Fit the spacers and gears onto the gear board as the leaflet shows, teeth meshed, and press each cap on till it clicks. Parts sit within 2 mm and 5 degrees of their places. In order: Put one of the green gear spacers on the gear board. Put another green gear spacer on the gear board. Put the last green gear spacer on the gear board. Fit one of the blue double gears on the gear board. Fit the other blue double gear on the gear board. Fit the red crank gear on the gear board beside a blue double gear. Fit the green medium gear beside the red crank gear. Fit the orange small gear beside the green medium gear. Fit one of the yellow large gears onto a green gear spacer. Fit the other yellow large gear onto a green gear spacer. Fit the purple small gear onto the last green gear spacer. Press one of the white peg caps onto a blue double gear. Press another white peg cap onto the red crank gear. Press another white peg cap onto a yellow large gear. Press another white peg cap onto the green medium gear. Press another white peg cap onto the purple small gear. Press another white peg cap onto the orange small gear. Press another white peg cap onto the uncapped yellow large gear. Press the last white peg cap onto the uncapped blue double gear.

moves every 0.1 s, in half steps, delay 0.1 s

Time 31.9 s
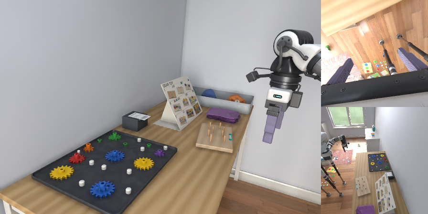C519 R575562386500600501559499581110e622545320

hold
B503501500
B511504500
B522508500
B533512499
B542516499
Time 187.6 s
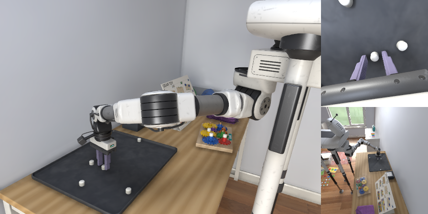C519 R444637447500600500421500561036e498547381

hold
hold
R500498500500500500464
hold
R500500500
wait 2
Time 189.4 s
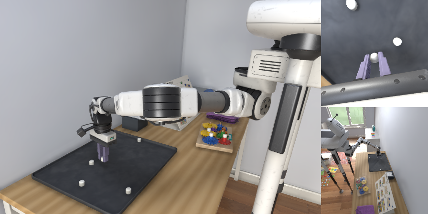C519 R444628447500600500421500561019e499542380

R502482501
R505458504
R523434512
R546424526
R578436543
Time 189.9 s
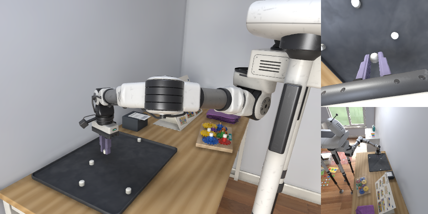C519 R449615450499600500421499561019e501534379

R605458559
R617480567
R618494570
R620502568
R620502568
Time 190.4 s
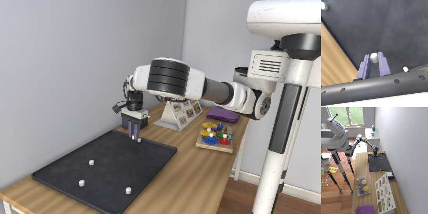C519 R479609467499600500421500561019e502526383

R620500570
R620500570
R620502570e464506570
R620502570e457530583
R618500570e460526598
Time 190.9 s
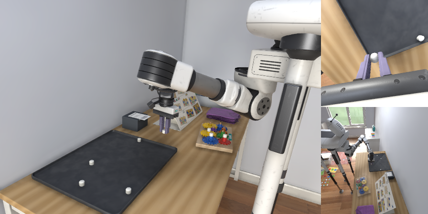C519 R512609486500600500421500561019e493526401

R618500568
R618500568
R620500570
R618500570
R618500570
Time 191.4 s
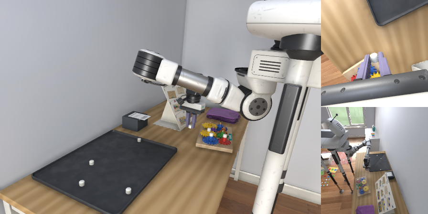C519 R545609505500600499421500561019e489527438

R618500570
R618500570
R618504570
R617510567
R601528558
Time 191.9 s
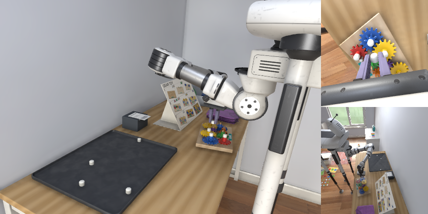C519 R577610523500600499421501561019e502528477

R578542545
R545546528
R519538513
R503522503
hold
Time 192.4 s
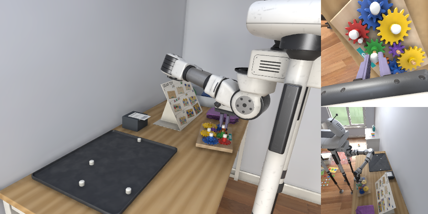C519 R589620530500600499421501561019e511535490

hold
R500500500
R500502500
R500510500501500498500
R500516500
R500518500
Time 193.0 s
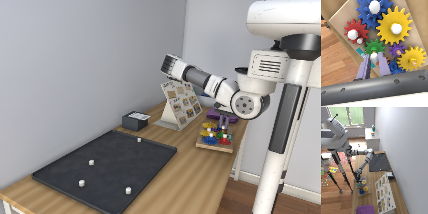C519 R589622530501600500421501561019e511536490

R500516500502500501500
R500516500
R500518500
R500516500
R500516500
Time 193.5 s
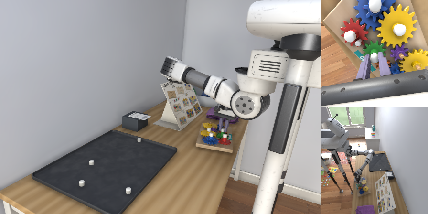C519 R589625530501600501421500561019e511537491

hold
R498516499
hold
hold
R498504499
R498498499
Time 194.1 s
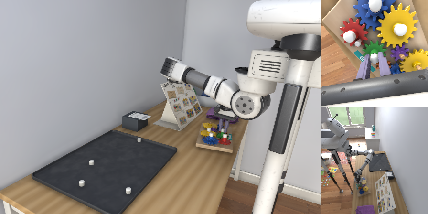C519 R589626530501600501421500561019e511538491

R498496499
hold
hold
hold
R500496500500500500517
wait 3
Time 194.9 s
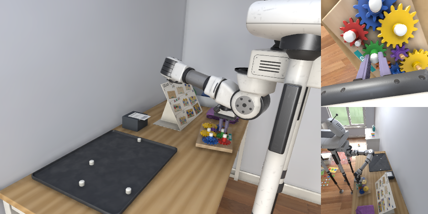C519 R589626530501600501421500561022e511538491

hold
hold
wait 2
R500480500
R494458498
R473440487
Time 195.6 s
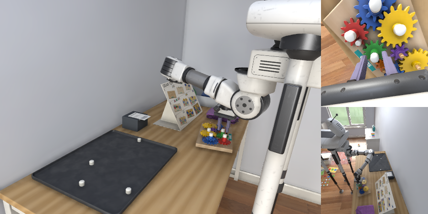C519 R588622530501600501421501561036e510535490

R448432474
R415446458
R389468447497500501500
R376488441
R374498440
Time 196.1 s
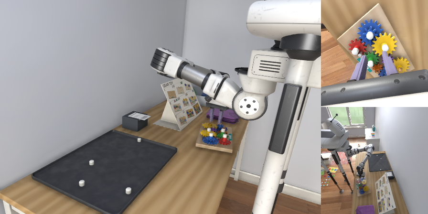C519 R568609520501600500421500561036e495527463

R375500439
R377500439
R376500441
R376502441
R374502440
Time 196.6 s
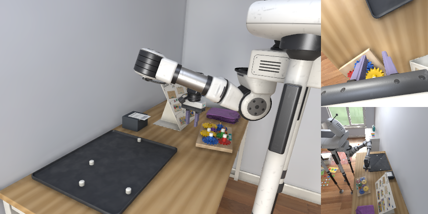C519 R533609504501600501421500562036e488527425

R374500440
R376500441
R376500441
R376500443
R376500443
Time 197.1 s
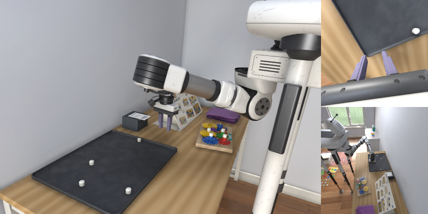C519 R499609488501600500421500561036e493529398

R376500441
R374500440
R374500442
R376500443
R376500443
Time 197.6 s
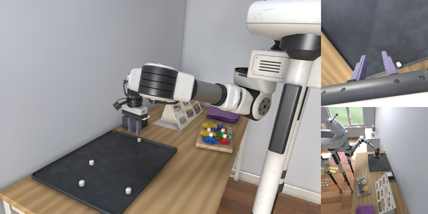C519 R465609472501600500421500561036e497533388

R376504443
R380520444
R390538450
R417562465
R446576478
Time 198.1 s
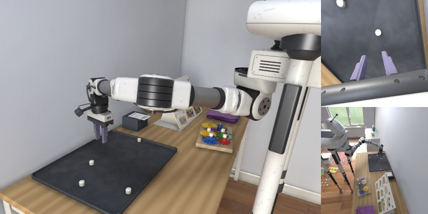C519 R434615456501600500421500561036e493542391

R473568491
R490548499
R499524504
hold
hold
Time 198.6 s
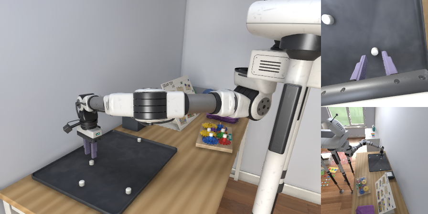C519 R429628454500600500421500561036e492548393

hold
R500512500
R500526500
R499534502
R501534503
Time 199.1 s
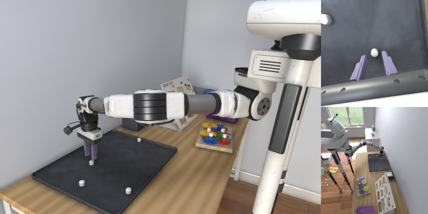C519 R429632454500600500421500561036e492551393

R502530501
R501524498
hold
R500504500
R500500500500500500464
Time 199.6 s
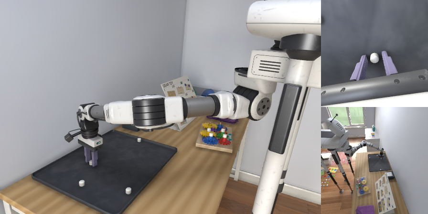C519 R429638454500600500421500562036e491553394

hold
hold
hold
hold
hold
R500496500
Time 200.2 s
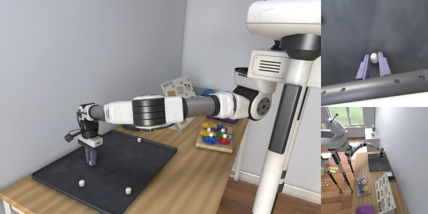C519 R429638454500600500421500562019e491553394

R500478500
R500460500
R500454500
R500460500
R500476500
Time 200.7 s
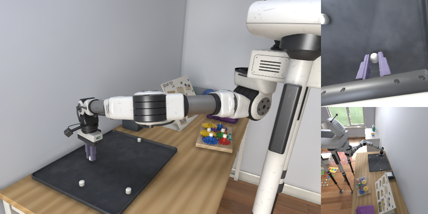C519 R429630454500600500421500562019e492548393

hold
hold
hold
R501482503
R505460504
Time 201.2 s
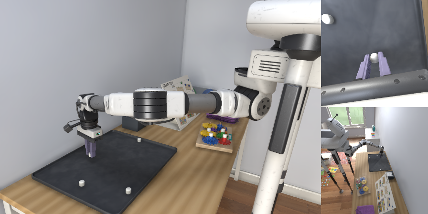C519 R429626455500600500421500562019e492547393

R520438511
R541426522
R571434541
R597454556
R609478565
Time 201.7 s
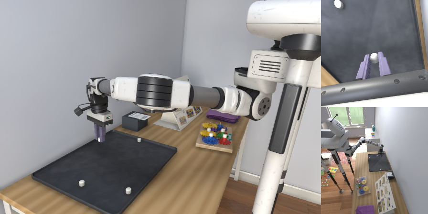C519 R443610463499600500421499562019e495536390

R613494566
R615500566
R614500568
R616500569
R616502569
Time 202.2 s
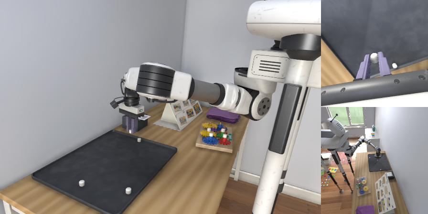C519 R474609481500600500421500561019e494531395

R614502568
R614500568
R615500566
R613500566
R613500566
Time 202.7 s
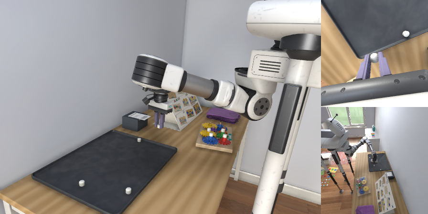C519 R505609499500600500421500561019e489528413

R614500568
R614500568
R612500568
R612500568
R612500568
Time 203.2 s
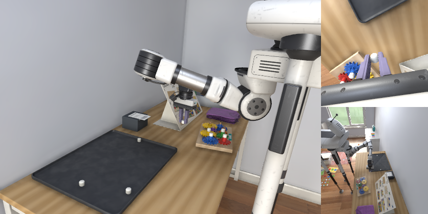C519 R537609518500600500421500561019e489527444

R613500566
R613502566
R612506568
R608512566
R593528555
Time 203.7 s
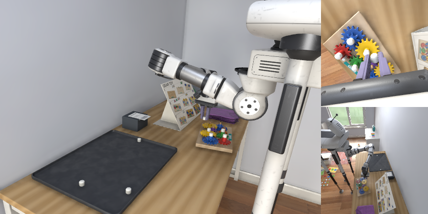C519 R567611536500600499421501561019e502529477

R572544542
R540544524
R515536511
R503520503
R500508500501500498500
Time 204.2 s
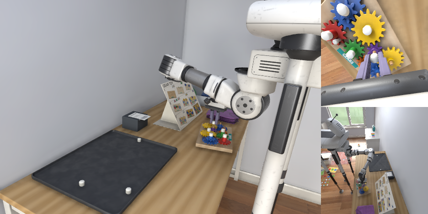C519 R578620542501600500421501561019e509535488

hold
hold
R500508500
R498516499502500501500
R498518499
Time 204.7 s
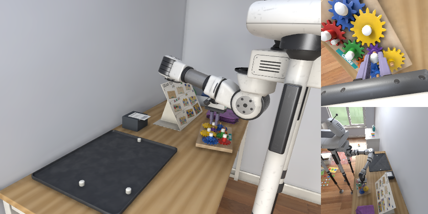C519 R578622542501600500421501561019e509536488

R500516500
R500516500
R500518500
R500516500
R500516500
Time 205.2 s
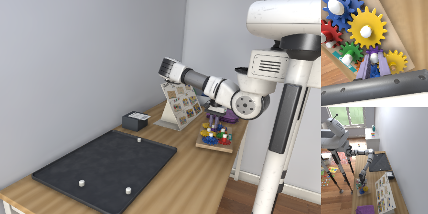C519 R578626542501600501421500561019e509538489

hold
hold
hold
R498504499
R498496499
hold
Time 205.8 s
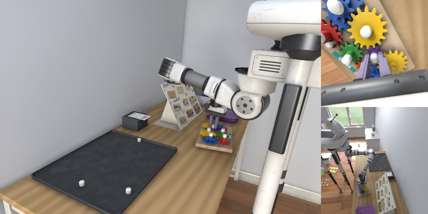C519 R578626542501600501421501562019e509538489

hold
R500494500499500502517
hold
hold
hold
hold
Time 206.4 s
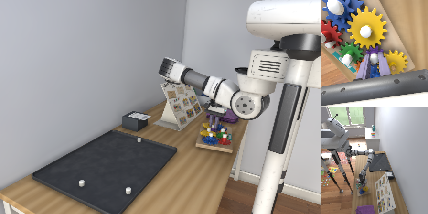C519 R578626542501600501421500561023e509538489

hold
hold
hold
hold
R498482499
R495460496
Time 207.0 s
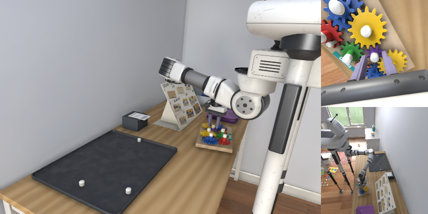C519 R578624542501600501421500561036e509537488

R477440480
R454430461
R426446439
R406470422
R397488412
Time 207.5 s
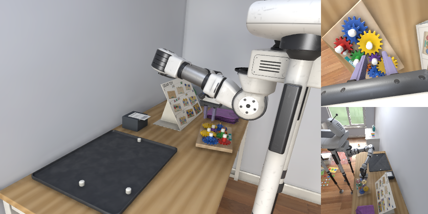C519 R563609529501600501421500561036e498527469

R393498411
R393502411
R393502411498500499500
R395500411
R395500411
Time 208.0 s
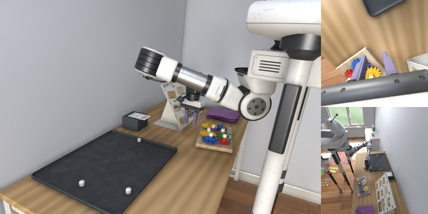C519 R533609505501600501421500562036e489525430

R395500411
R395502411
R395502411
R394500413
R394500413
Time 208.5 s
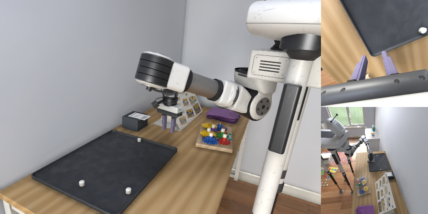C519 R504609481501600501421500562036e496526394

R394500413
R392500413
R393500411
R395500411
R394500413
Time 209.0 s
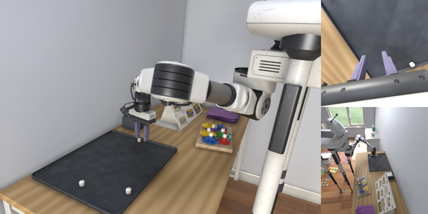C519 R475609457501600501421500562036e506529374

R394500413497500501500
R392500413
R392500413
R394504415
R397520418
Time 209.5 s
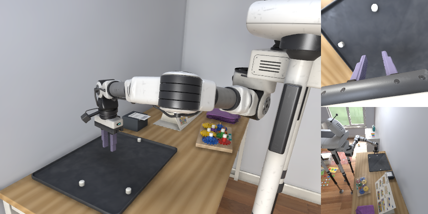C519 R446609433501600500421500562036e509534370

R405540425
R430562445
R455576466
R475566485
R491546497
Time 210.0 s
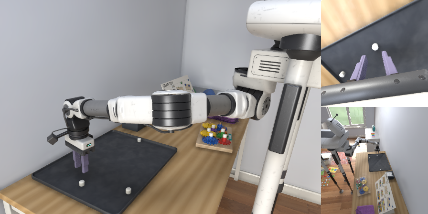C519 R430625420501600500421501562036e504545373

R499524502
hold
hold
hold
R499514502
